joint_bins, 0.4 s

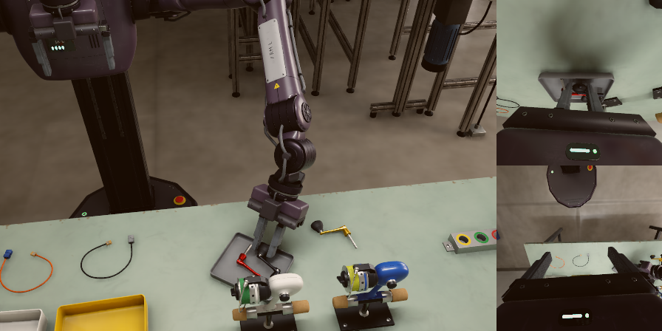R joints 148 4 -102 90 -84 57 173, 374 44 334, 0 0 -100, 0 100 0, 110. L joints -64 133 27 73 -15 33 90, 653 359 30, 38 -37 -85, 71 71 1, 26. Torso joints 682. Camera 1221 213 834, -71 14 -70, 19 98 0

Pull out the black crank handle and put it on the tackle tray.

128 128 128 128 128 128 128 255 124 128 129 127 130 127 128 0 128
